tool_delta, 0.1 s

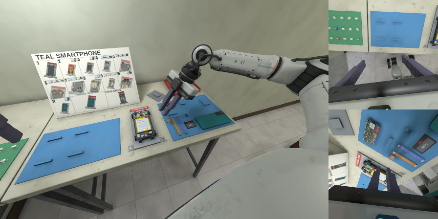R -2 334 362, -49 86 -11, 57 22 -79, 20. L -385 199 104, 0 100 0, 88 0 48, 128. Head -28 42. Camera 407, 0 67 74, 100 0 0

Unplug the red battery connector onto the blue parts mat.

R492490508500524467500 L500500500
